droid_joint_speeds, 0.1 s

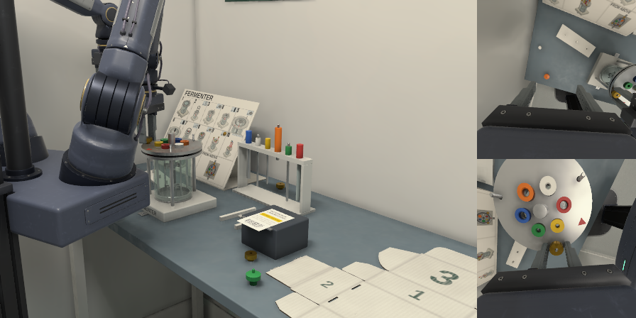R joints -34 36 -4 114 -22 43 137, 368 -31 960, 0 0 -100, -100 -3 0, 32. L joints -18 23 -9 96 -18 66 10, 462 186 1072, 0 0 -100, -13 -99 0, 82. Torso joints 567. Base. Camera -710 -932 1290, 84 47 -27, 49 -87 0

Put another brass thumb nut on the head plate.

[-0.02, -0.28, 0.07, -0.08, 0.09, 0.37, -0.16, 0.71, 0.00, 0.00, 0.00, 0.00, 0.00, 0.00, 0.00, 0.26, 0.000, 0.000, 0.000, 0.00]
